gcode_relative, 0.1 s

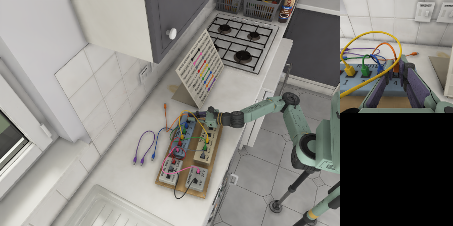R 801 -89 96, 96 1 -27, 2 -100 2, 12. Base. Camera 572 707 1197, 25 -56 -79, -94 -34 -6

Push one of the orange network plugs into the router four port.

G91 G1 X0.3 Y-0.3 Z-3.8 A-0.1 B0.2 C0.0 S0.2
